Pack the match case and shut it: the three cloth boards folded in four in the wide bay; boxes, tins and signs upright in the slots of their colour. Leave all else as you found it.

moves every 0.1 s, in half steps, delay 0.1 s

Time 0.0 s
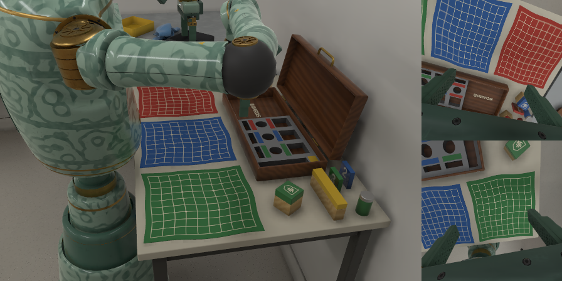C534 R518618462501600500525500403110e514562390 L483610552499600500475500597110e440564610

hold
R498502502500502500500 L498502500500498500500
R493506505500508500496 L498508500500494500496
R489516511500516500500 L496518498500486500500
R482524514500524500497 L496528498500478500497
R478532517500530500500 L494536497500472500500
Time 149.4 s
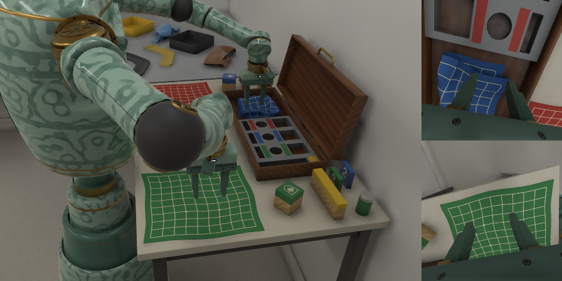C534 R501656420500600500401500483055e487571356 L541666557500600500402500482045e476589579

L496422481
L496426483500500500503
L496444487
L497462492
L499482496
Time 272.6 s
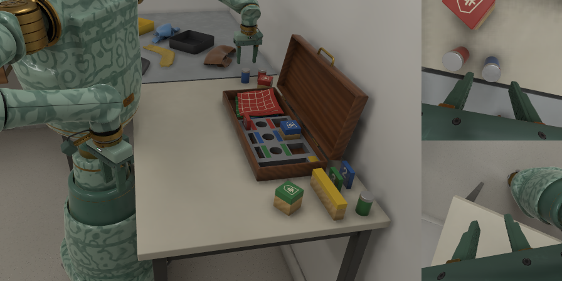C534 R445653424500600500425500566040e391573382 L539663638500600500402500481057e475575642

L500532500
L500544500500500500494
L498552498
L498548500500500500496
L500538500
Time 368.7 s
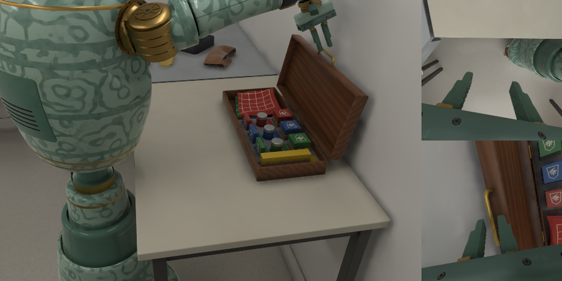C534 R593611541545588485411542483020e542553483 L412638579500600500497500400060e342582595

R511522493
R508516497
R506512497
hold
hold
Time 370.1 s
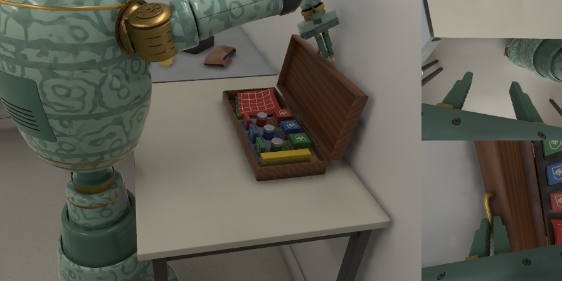C534 R596616540545588485411543483008e542556483 L412638579500600500497500400060e342582595

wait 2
R494496497
R486494496
R473490492500500498500
R459488491
R453488488500500498500
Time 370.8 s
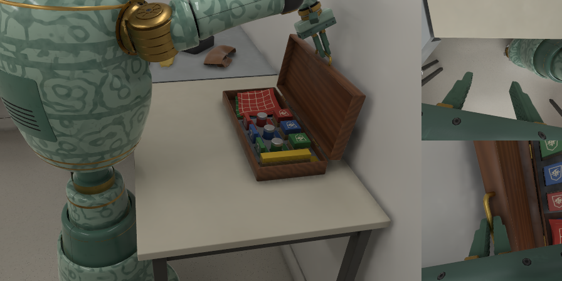C534 R591615539546588486412544484008e543553480 L412638579500600500497500400060e342582595

R453490488500500498500
R451492488501500496500
R451494488
R451498488500500498500
R451500488498500498500
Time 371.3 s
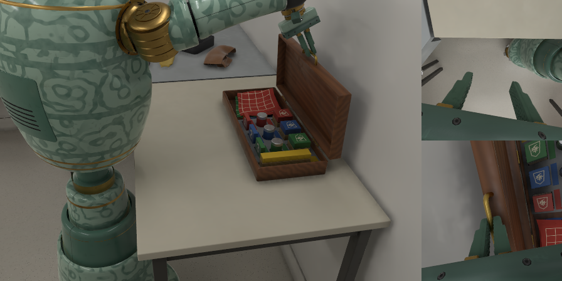C534 R579614537549586487413547484008e544550474 L412638579500600500497500400060e342582595

R451502486498500498500
R451504486498500498500
R451506486500500498500
R451508486498500498500
R453510486498500498500
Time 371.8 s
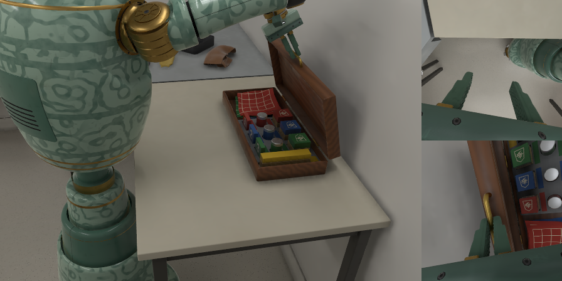C534 R567616535552585488415550484008e544549473 L412638579500600500497500400060e342582595

R454512484498500498500
R454516484498500498500
R456518484498502498500
R456520484498502498500
R458522484498502498500
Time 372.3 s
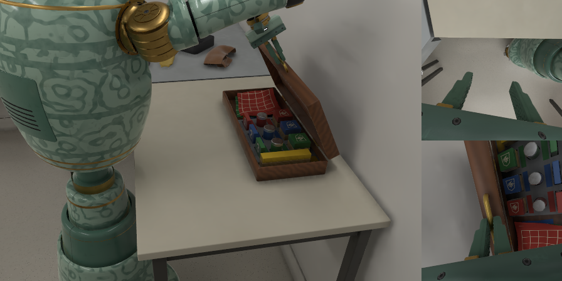C534 R555620533554583488416552484008e544549474 L412638579500600500497500400060e342582595

R460524485498500498500
R462524485498502498500
R472520486
R483512490
R491506491
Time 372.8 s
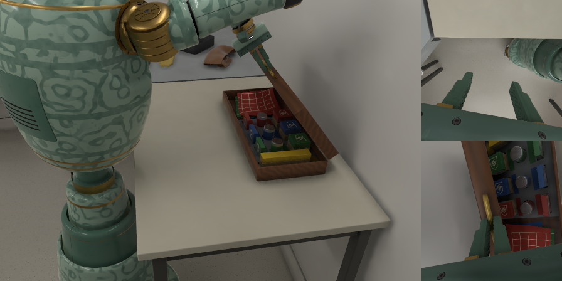C534 R547624532556582488417554485008e543550477 L412638579500600500497500400060e342582595

hold
R499502492
hold
R499502492
R495504493498500500500
R487506494
R479514493498502498500
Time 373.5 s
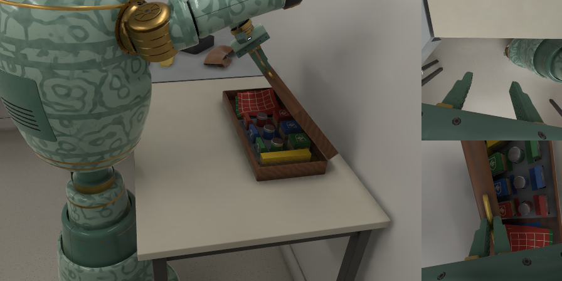C534 R546625531556582488417554484008e543551478 L412638579500600500497500400060e342582595

R471520492
R467526492498500498500
R465530491500500498500
R465532491500500498500
R467532492500500498500
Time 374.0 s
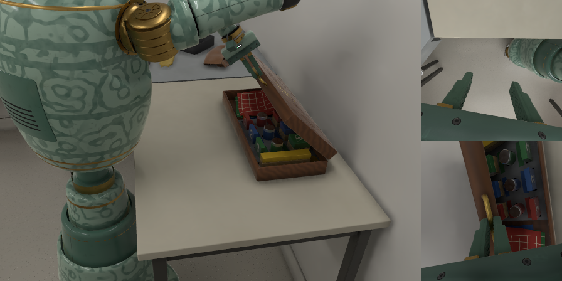C534 R538631530558580489419557485008e542554484 L412638579500600500496500400060e342582595

R471534492
R471534492500502498500
R473536492
R473536492500500498500
R475538493500500498500
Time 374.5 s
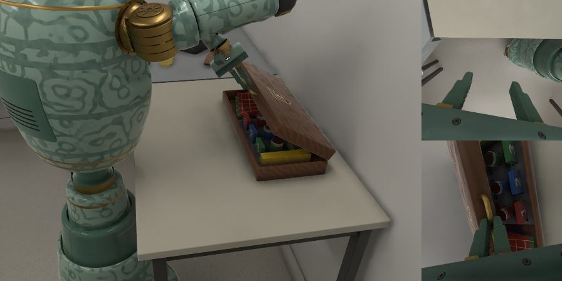C534 R532639529560579489420558485008e540559489 L412638579500600500497500400060e342582595

R477538493501502496500
R479540493
R481540493500502498500
R481542493500500498500
R483542494
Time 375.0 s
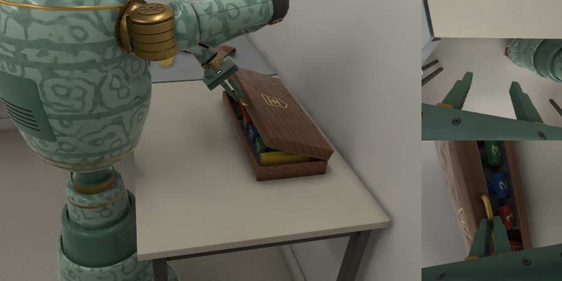C534 R525651528563577489422561485008e537568497 L412638579500600500497500400060e342582595

R485540494500502498500
R488538496500502498500
R490530497500502498500
R494520497
R496508498
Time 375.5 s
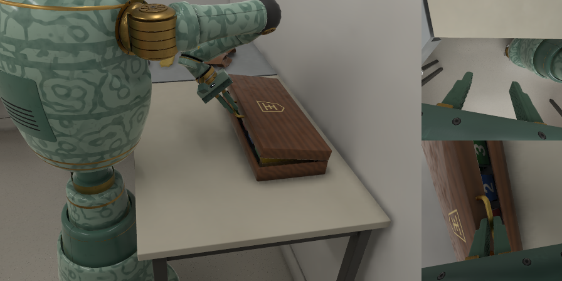C534 R522660527565576489424563485008e534574501 L412638579500600500496500400060e342582595

hold
hold
R498502498
R498506498
R496512498
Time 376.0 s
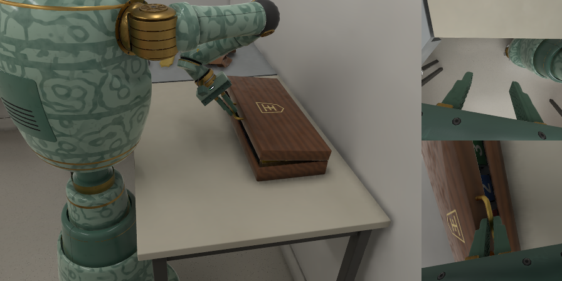C534 R522662527564576489424563485008e534575502 L412638579500600500497500400060e342582595

R496518498502500498500
R494522497
R494522497
R496522498500502500500
R496520498
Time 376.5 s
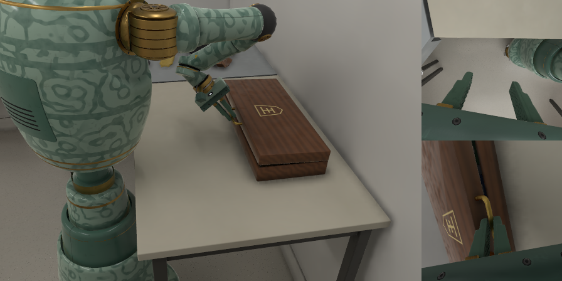C534 R521667527565575490425564485008e532579503 L412638579500600500497500400060e342582595

R496514498
R496508498502500500500
R498506498
hold
hold
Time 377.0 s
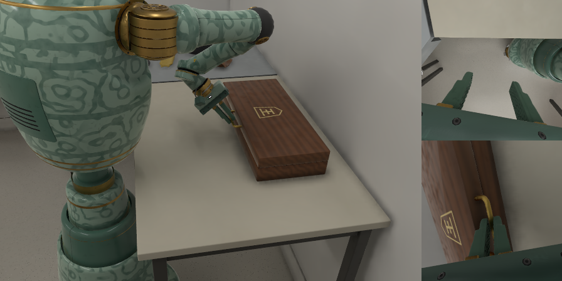C534 R521669527567574490425565485008e531581504 L412638579500600500496500400060e342582595

hold
R498502498500502502515
R498498498500502502508
R498496500
R498496500
hold
